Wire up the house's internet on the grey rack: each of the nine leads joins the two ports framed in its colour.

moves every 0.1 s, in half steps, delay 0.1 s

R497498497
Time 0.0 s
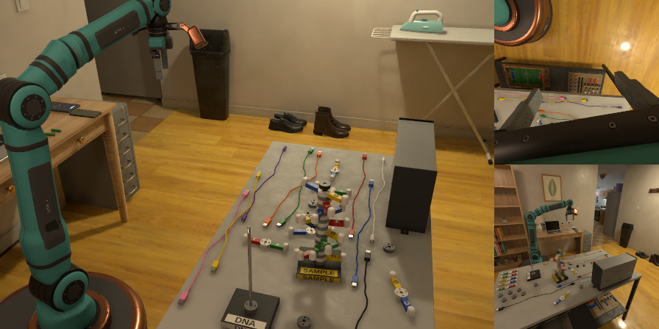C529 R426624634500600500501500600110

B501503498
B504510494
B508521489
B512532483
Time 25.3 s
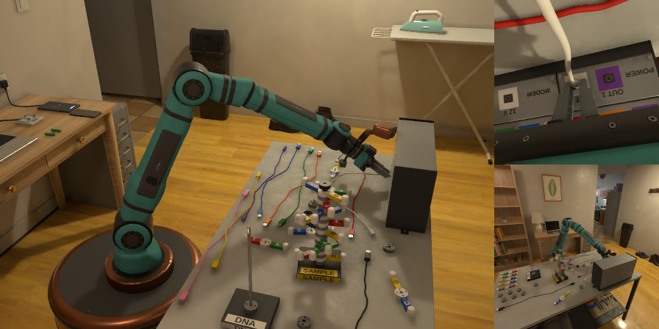C529 R624713606579556474531500595011

hold
R497496500500500500513
hold
hold
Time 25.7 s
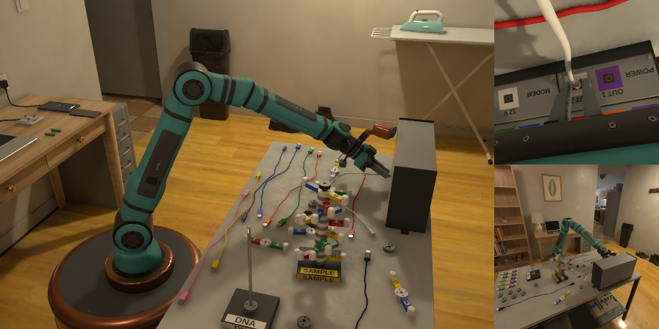C529 R624713606579556474531500595024

hold
R490486493501502499500
R479468482501506499500
R461452454500518500500
R446448415500536500500
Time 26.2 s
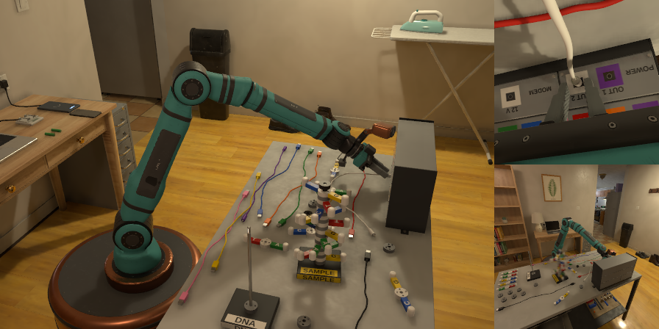C529 R623711605579555474532500595024

R439456379500552500500
R437468358500562500500
R438478351500566500500
R440486350499568501500
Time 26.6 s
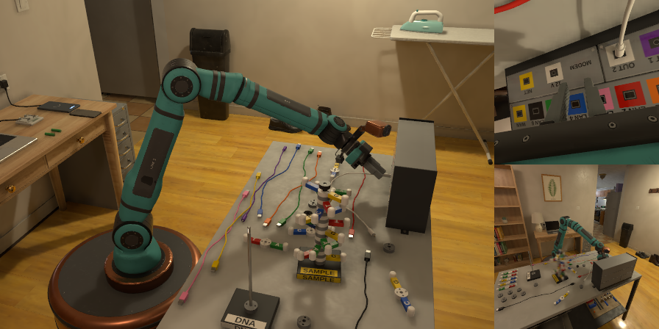C529 R613704587570556454555499583024

R441494348499568501500
R441504351499570501500
R443514352497568500500
R444526359497566500500
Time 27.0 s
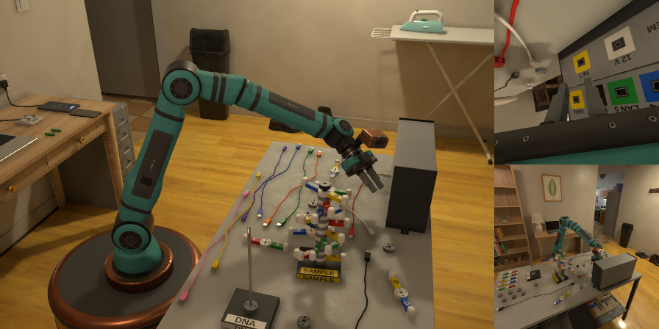C529 R603703561546556431584499555024

R453540382497552500500
R466550417499534501500
R481542454499516501500
R490524479
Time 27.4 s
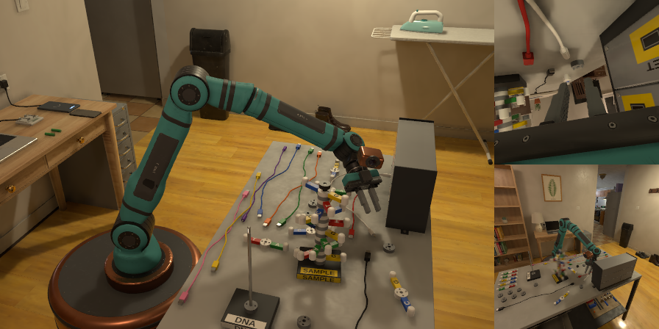C529 R595709540521556420597499525024

R496506493500502500500
hold
hold
hold
hold
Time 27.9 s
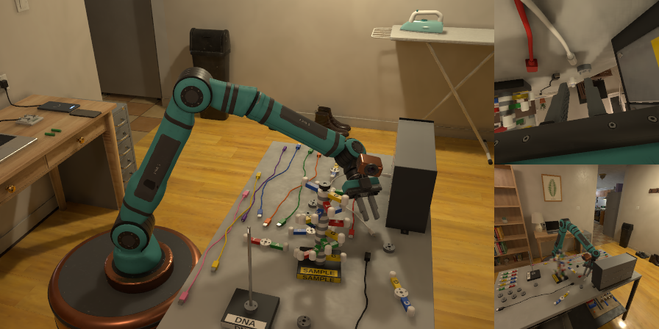C529 R594713537519556419597500522024

R499516496
R500532494
R500546492
R500542492
R498532493
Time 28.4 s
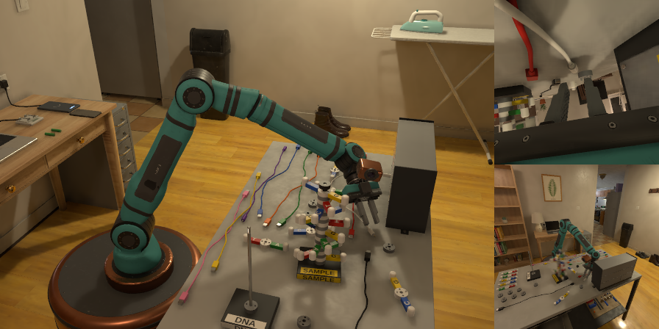C529 R595718537519556419597500522024

R499522496
R499512499
hold
hold
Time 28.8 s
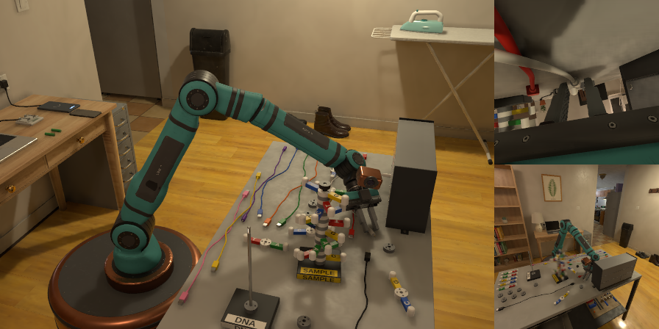C529 R595723536519555419597500522024

R499496499500500500476
hold
hold
hold
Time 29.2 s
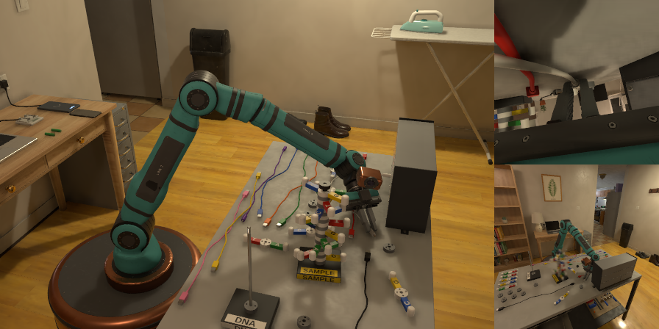C529 R595723536519555419597500523012

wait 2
R499480510500496500500
R502464521500488500500
R508452541499472499500
R512454556499456499500
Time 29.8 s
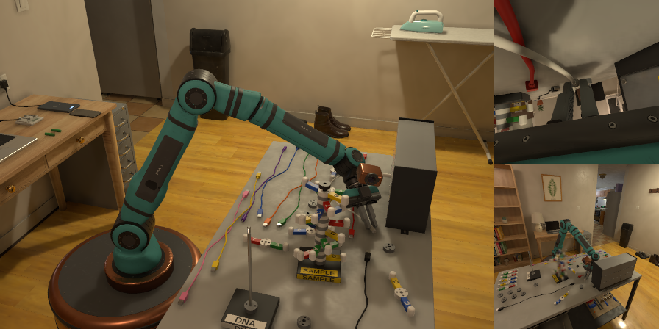C529 R595720538522555420596500526012

R517462572501444499500
R518466582501438499500
R520472586501436499500
R520476589501436499500
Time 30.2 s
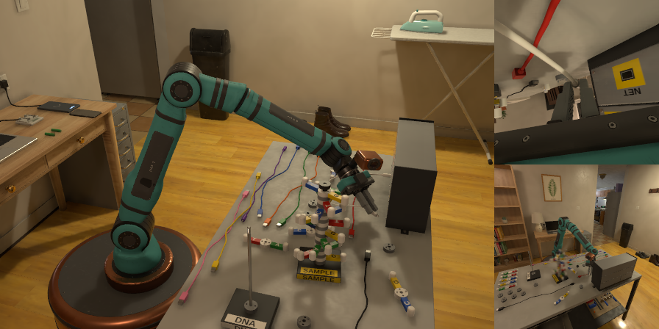C529 R598713551547555431583500556012

R521480590501436499500
R521484590503436500500
R523490589503438500500
R524496585501442499500
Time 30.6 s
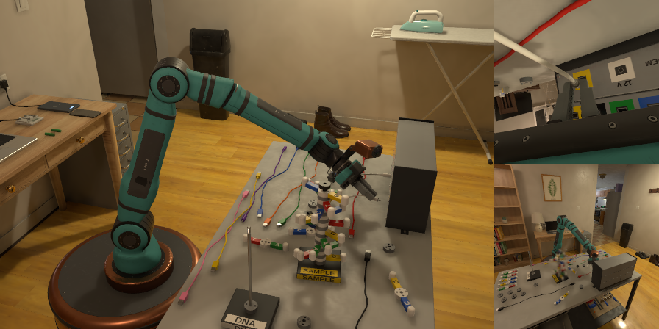C529 R602710567569555453556500583012

R526508567501454499500
R528520549501468499500
R530518524
R526510505
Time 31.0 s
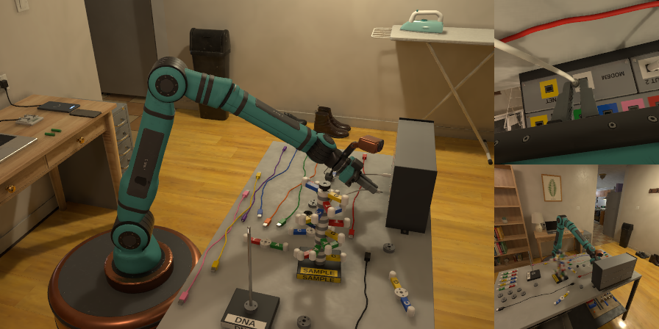C529 R607712578579555473532500595012

R514498497500498500500
R504496496
hold
hold
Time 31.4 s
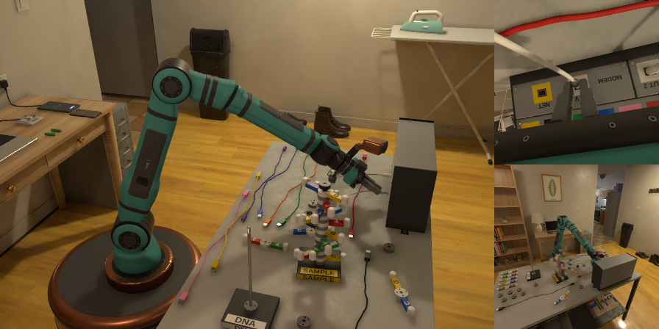C529 R610713578579555474531500595012

hold
R504498499
R510498496
R514498494
R514496494
R514496494
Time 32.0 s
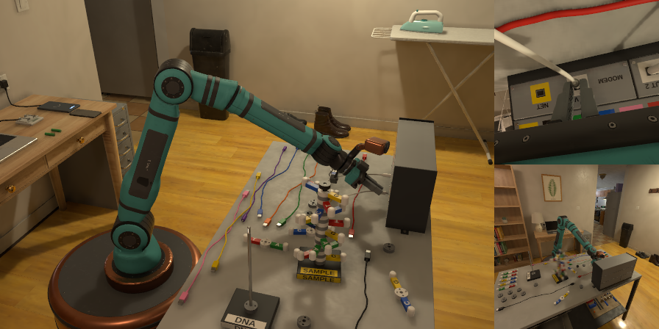C529 R612713578579555474531500595012

R518496493
R522498491
R524498490
R521498493
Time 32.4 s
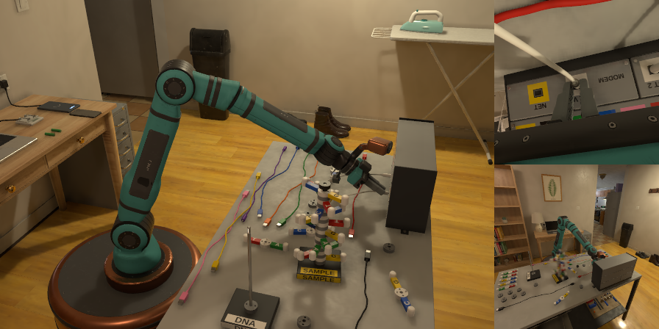C529 R614713577579556474531500595012

hold
hold
R506498497
R497498500
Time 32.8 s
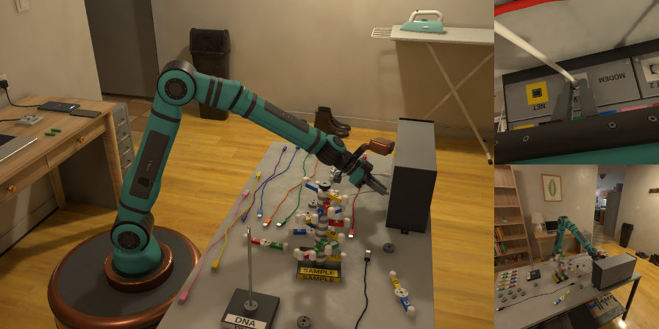C529 R614713577579556474531500595012

hold
R497496500
hold
hold
R499496499500500500518
